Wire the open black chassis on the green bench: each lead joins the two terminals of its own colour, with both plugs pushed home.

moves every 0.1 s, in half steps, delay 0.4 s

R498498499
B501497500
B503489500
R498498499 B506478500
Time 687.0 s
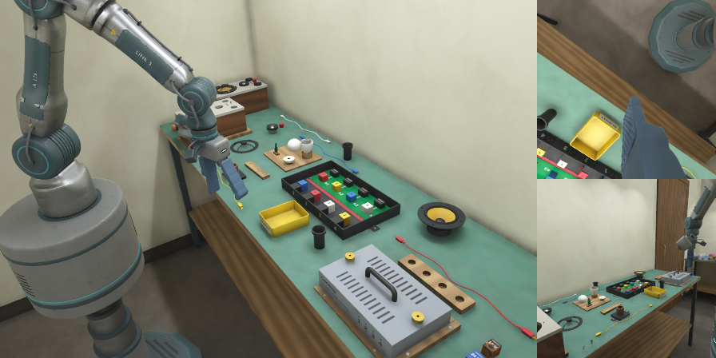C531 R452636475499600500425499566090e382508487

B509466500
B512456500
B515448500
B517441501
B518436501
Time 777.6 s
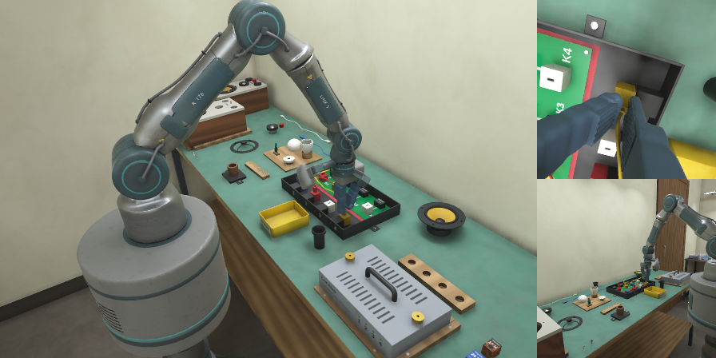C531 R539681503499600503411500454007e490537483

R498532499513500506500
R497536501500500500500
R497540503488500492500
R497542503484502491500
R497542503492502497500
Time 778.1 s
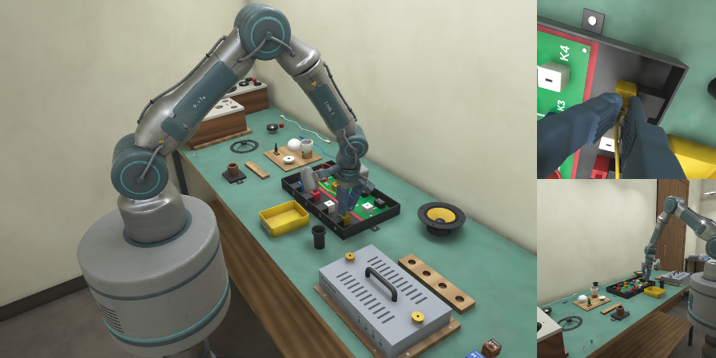C531 R539681502492598515411500454007e493539480

R499542502503500503500
hold
R499542502504500501500
hold
hold
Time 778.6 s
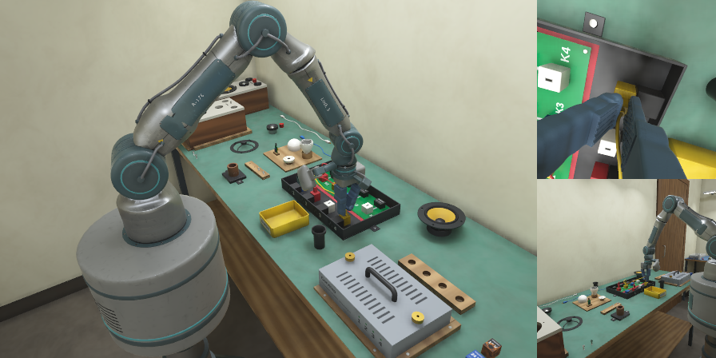C531 R539682503497600507411500454007e491538482

R498544499507500504500
R498544499511500506500
R497546501502500501500
R502502501
hold
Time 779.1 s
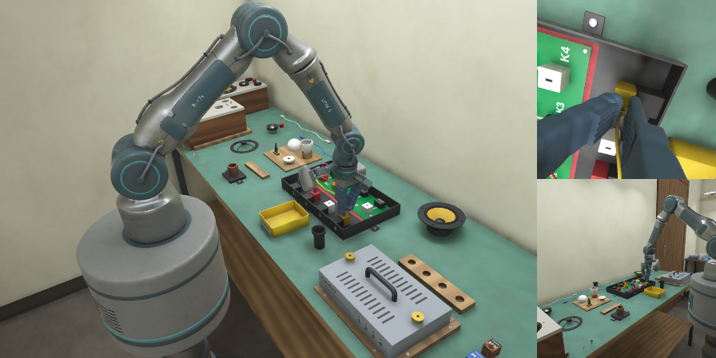C531 R539682503496600509411500454007e492539482

hold
hold
hold
R504502501499500496500
hold
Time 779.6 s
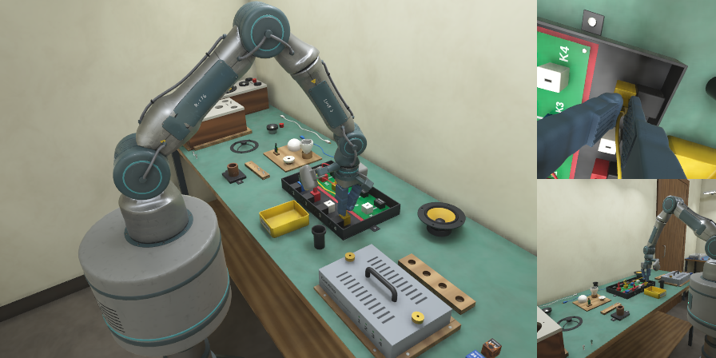C531 R539682503493599510411499454007e491538481

R504500501499500496500
R504498501
hold
hold
R504500501501500496514
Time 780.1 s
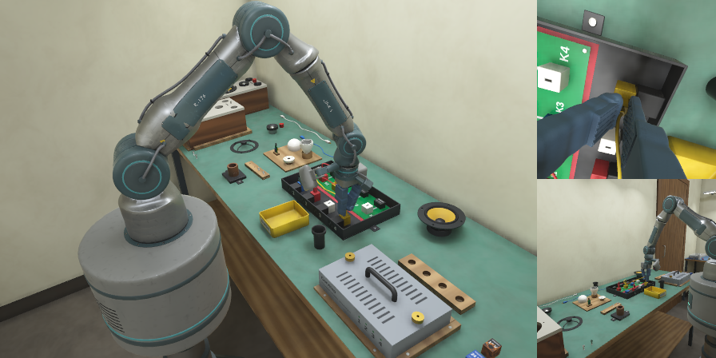C531 R539682503494599509411499454007e491538481

R504498499501500496516
R506484494
R509466486501500498518
R512444477
R513424468501500498503
R509412467
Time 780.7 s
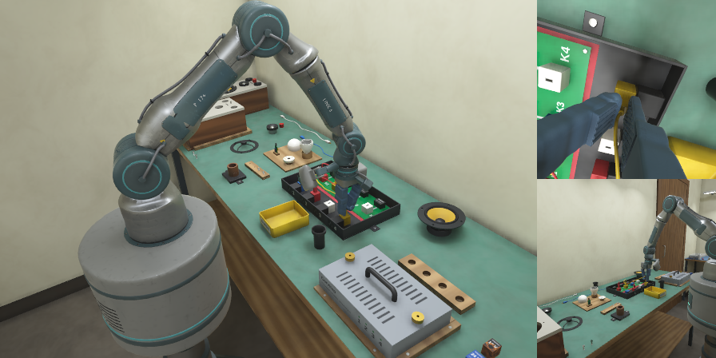C531 R539681502495599509411500454013e491538481

R509406472
R512412496
R515426526496498499503
R517456564489492494500
R516484592481486487500
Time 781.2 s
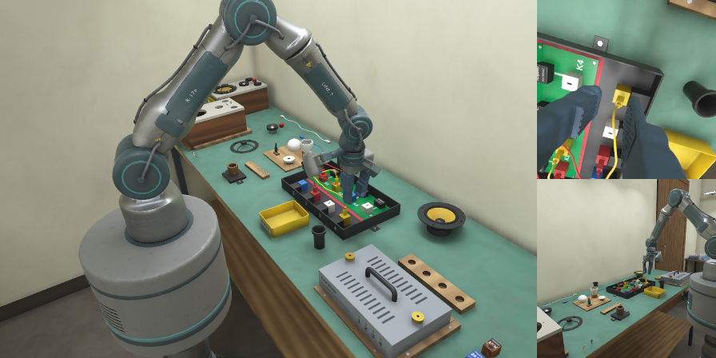C531 R543665496496599510411501454029e485530476

R516502604472480482500
R518506605466476480505
R521508602463474477500
R519512601462472475500
R519516601462470475500
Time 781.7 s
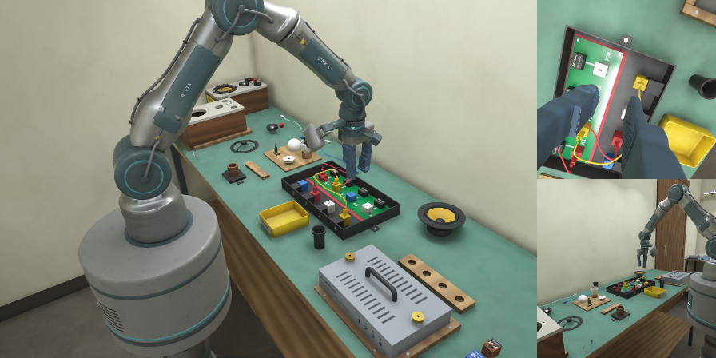C531 R547653509501600500415501448032e478525481

R519518601460470474505
R520522599460470474500
R520524599462470475500
R520528597463472477500
R519534595463474477504
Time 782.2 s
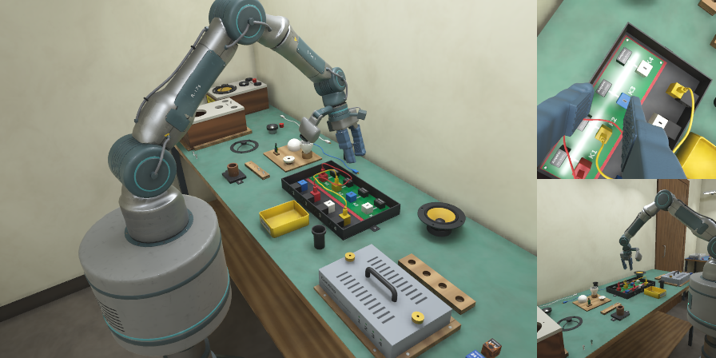C531 R553656535524592471430496429041e477536505

R517542590469476479500
R515548581476480484500
R513546563484486491500
R508546545491492495500
R506536527
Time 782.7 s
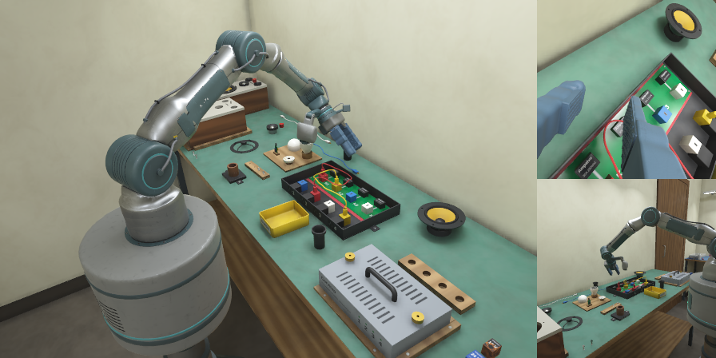C531 R558664561551571452447482417046e475560529

R503526516
R502510507
hold
hold
hold
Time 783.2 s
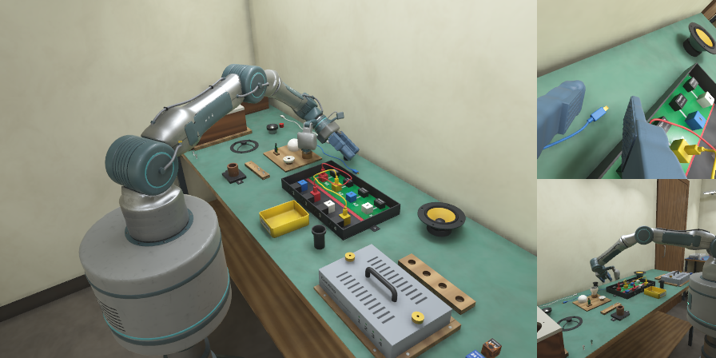C531 R560675575560562449452477415046e473585540

hold
hold
R499498496
R502498494
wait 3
R504510495499502497494
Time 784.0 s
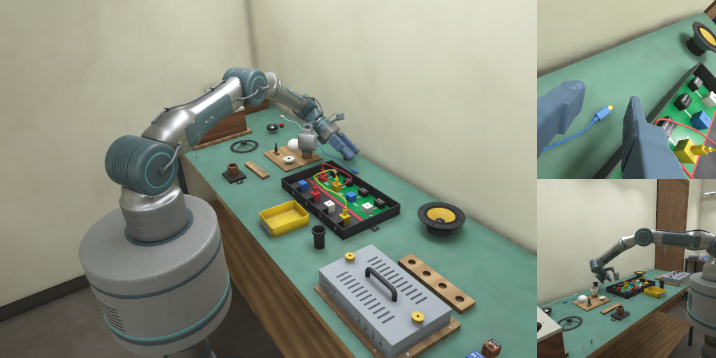C531 R560677576560563450453477415046e474588541

R509526492499502496486
R511540491499504496500
R513540492499504496491
R509538492
R507530492
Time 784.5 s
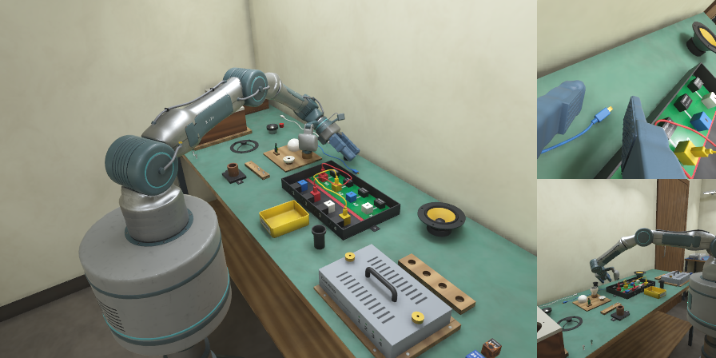C531 R561677576560562449452477415046e474589541

R502520494
R502516494
R499510496
R499508496
hold
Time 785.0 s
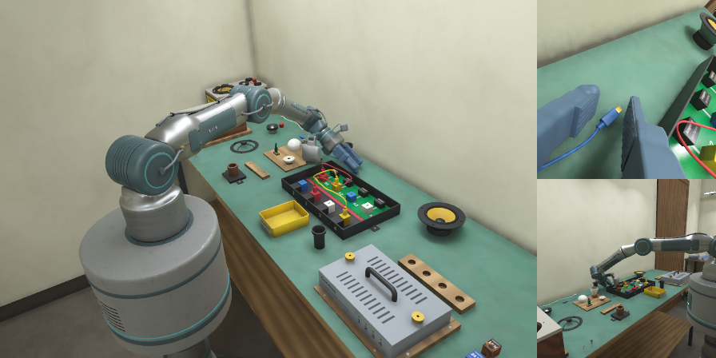C531 R564688574560560447449478417031e476602541

hold
R497512495497500501497
R497514495497500501470
hold
hold
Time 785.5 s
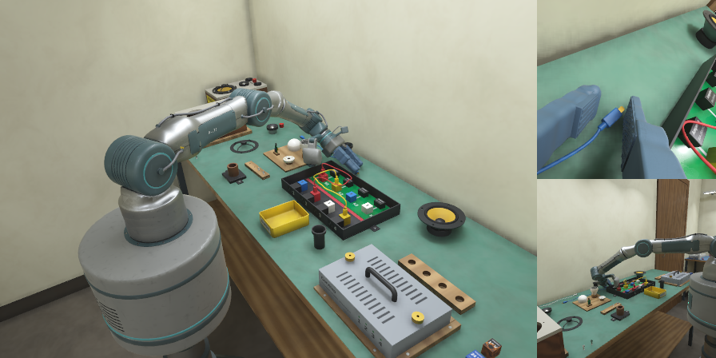C531 R565689574561560448449479416030e476604541

hold
hold
hold
R497488495
R496468499500500500500
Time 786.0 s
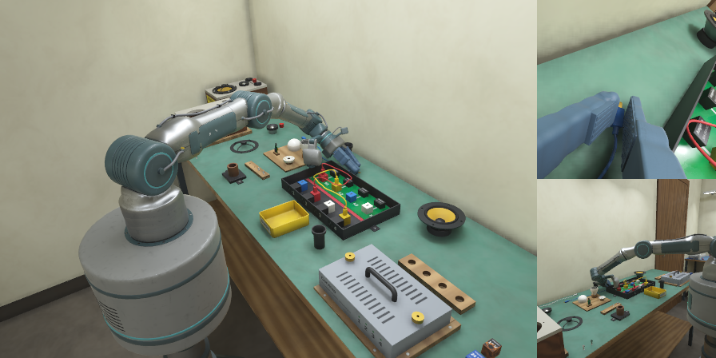C531 R565690575561560448449478416010e476606541

R491440516503498499500
R478428535506496500500
R466424552516500503500
R458428562530508506500
R456432570541516509500
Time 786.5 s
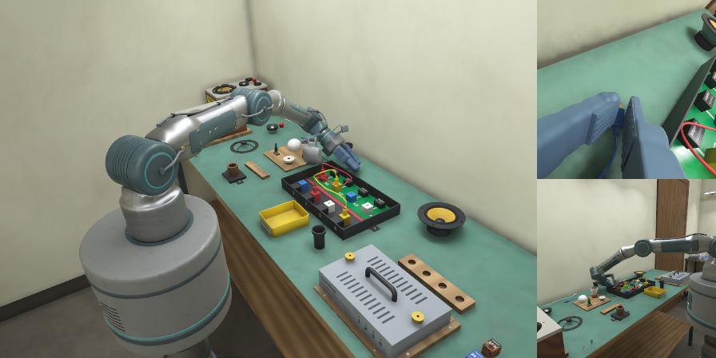C531 R565686575561560448450478416009e476604541

R453438571548520514500
R456444570551522517500
R457446566553524518500
R457450566553526519500
R456450563549526523500
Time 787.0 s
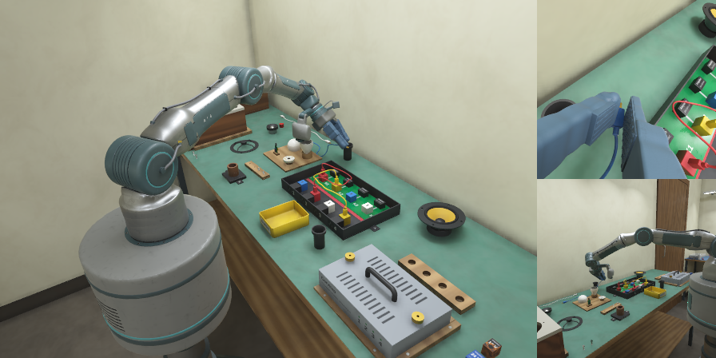C531 R556669590555573459445495417009e471587542

R458452564549526525500
R458452564549526525500
R458452564548528526500
R457450566546528528500
R457450568545528530500
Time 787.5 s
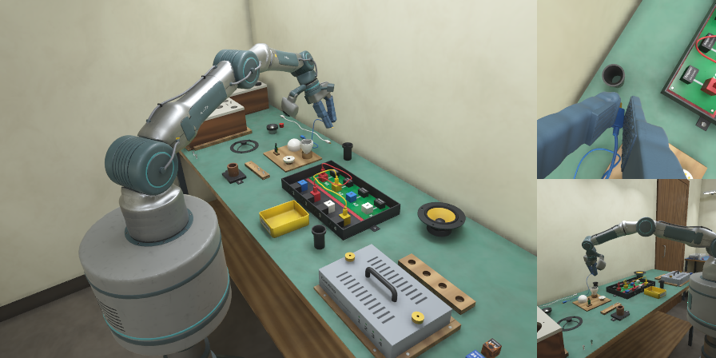C531 R544656608535593486427518434009e470574540

R456448570545528530500
R456444570544528532500
R453440571542528533500
R453436573541526535500
R452430575541524535500
